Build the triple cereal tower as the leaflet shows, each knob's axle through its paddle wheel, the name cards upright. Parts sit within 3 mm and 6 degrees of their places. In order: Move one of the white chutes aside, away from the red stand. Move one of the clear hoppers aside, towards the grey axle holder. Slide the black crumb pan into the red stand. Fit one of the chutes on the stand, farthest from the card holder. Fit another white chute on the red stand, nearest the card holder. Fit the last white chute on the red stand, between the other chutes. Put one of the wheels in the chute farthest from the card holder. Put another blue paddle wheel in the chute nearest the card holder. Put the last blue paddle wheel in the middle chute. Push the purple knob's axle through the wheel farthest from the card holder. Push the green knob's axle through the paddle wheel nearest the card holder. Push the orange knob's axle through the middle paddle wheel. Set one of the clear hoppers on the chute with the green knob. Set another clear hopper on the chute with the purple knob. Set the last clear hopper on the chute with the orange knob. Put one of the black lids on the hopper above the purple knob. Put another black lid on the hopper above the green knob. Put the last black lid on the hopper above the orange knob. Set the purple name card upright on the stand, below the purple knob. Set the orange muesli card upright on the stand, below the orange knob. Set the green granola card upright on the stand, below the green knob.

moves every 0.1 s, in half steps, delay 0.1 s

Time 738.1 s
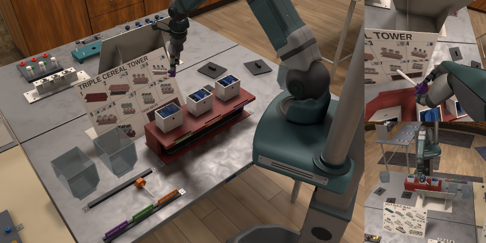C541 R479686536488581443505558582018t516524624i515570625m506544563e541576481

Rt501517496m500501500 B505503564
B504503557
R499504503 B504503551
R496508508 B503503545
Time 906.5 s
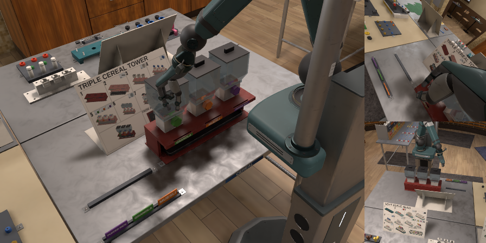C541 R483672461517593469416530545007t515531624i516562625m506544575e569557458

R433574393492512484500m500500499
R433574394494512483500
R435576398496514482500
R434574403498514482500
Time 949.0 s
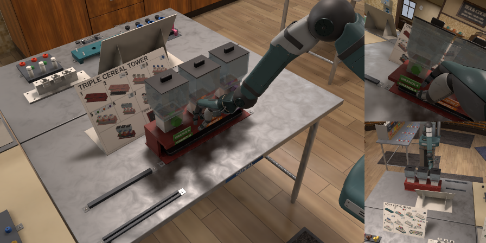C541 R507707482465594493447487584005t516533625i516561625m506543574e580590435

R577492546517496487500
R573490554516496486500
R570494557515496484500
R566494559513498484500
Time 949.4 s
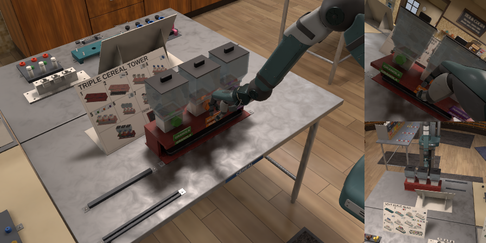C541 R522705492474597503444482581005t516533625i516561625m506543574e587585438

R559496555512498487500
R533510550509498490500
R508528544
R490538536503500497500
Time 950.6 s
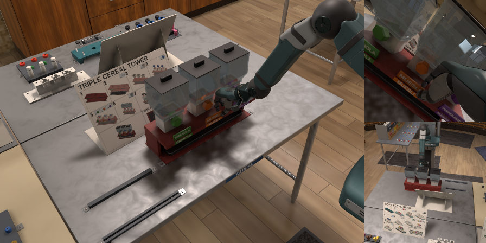C541 R528716510483598511441481578005t516533625i516561625m506543574e587596449

R500502500
Rt499503500i500496500
Rt500505499i500496499m500500499
R499502503t500503500i501497500m499500500
R497502503t500504499i500497499m500500499
R497502503t500499500i500501500m500500501
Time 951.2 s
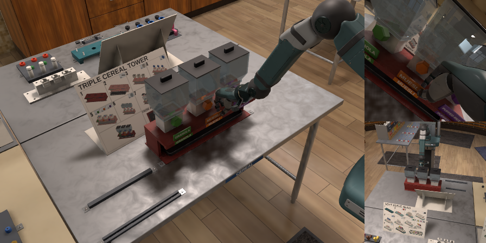C541 R528716510483598511441481578000t515536624i516557625m506544574e587596449

Rt500499500i500500501
Ri500501501
hold
hold
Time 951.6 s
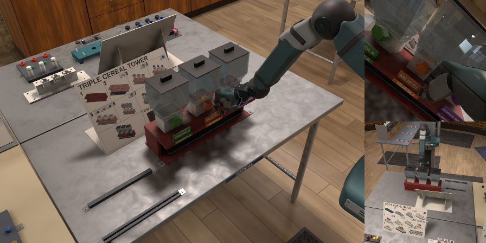C541 R527716510483598511441481578000t515536624i516557626m506543575e587597449

Rt500495500i499505500
Rm500500499
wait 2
R500500500
R502492499
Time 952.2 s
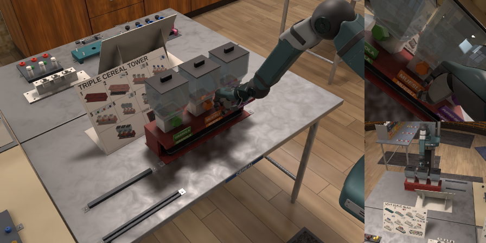C541 R527716510483598511441481578006t515531624i515562626m506544574e587597449

R504484499
R505480496
R508480493
R515478482
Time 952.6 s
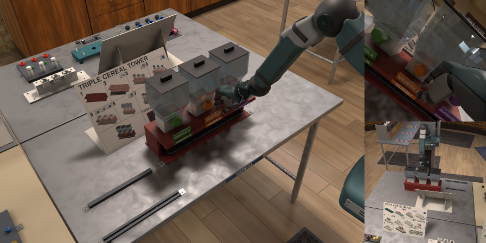C541 R528713510483598511441481578006t515531624i515562626m506544574e588594448

R522474473
R526472467
R525474469
R515486482
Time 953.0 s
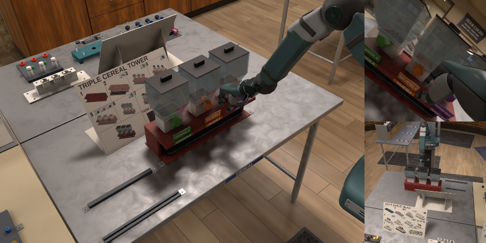C541 R532707505483598511441481578006t515531624i515562626m506544574e591588445

hold
R500502500
hold
R501496497t500495500i500506500
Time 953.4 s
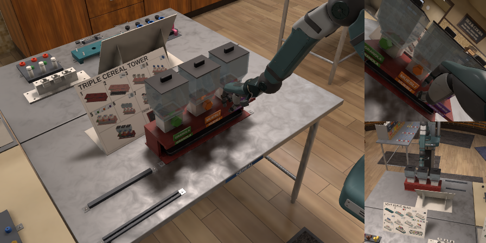C541 R534705503483598511441481578006t515531624i515562626m506544574e593585443

R507474489507492495500t500483500i500517500
R511444479516482490500t500479500i500521500
R519410465526472484500
R525390457532466482500
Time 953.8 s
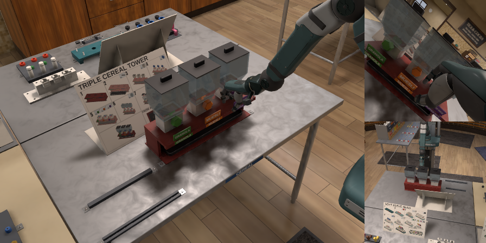C541 R535699501485598515436479574027t515518625i515577626m506544574e595580440

R528380454535464479500
R530380453537464478500
R528382454537466478500
R526388456535468479500
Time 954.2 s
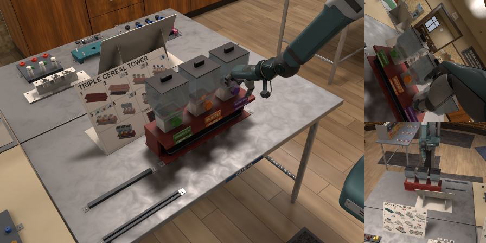C541 R541675493492593536417474550039t515509624i515584626m506543574e608564424

R521410465528474483500
R516436475520482486500
R508466488510490492500
hold
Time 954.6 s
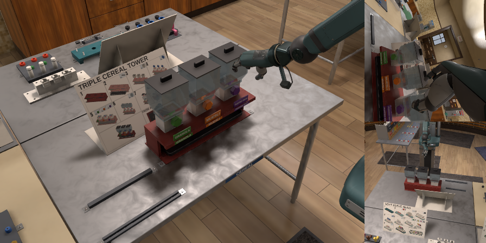C541 R545656486495584554407476528039t515509624i515584626m506543574e621556408

R498500501500500500500
hold
R500502500
hold
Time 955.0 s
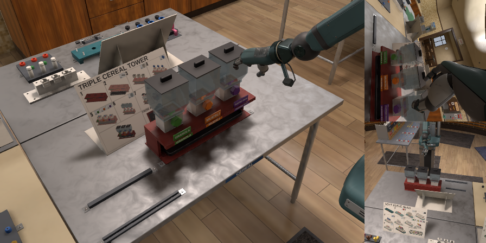C541 R546654485495584555406477526039t515509624i515584626m506543574e623556407

hold
hold
hold
hold
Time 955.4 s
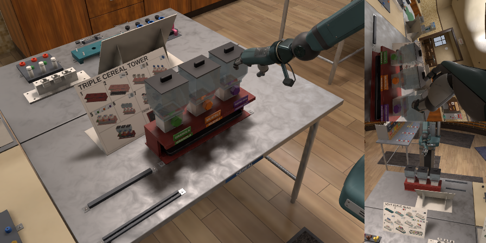C541 R546654485495584555406477526039t515509624i515584626m506543574e623556407

hold
hold
hold
hold
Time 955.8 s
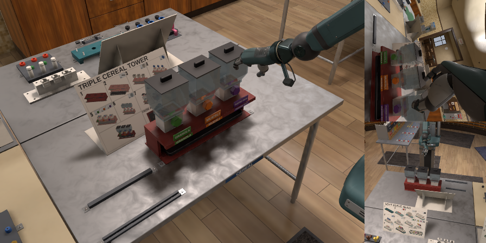C541 R546654485495584555406477526039t515509624i515584626m506543574e623556407

done
